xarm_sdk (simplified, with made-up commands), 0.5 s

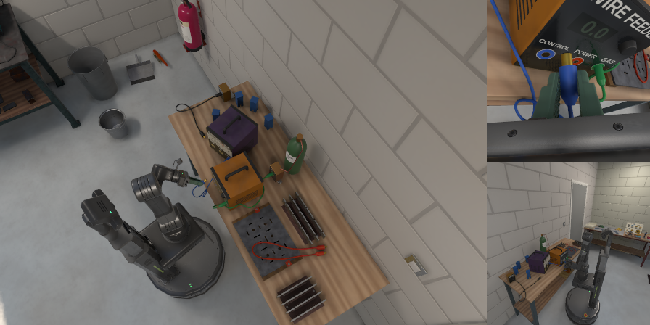R 301 40 116, 61 -66 -43, -27 -69 68, 18. Base. Camera 32 -669 1793, 28 35 -90, 75 -66 -2
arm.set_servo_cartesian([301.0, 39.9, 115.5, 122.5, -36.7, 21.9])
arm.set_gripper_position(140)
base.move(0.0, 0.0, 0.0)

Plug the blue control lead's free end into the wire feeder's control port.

arm.set_servo_cartesian([296.7, -15.3, 104.4, 118.5, -33.9, 16.6])
arm.set_gripper_position(3)
base.move(0.1, 0.0, 0.0)
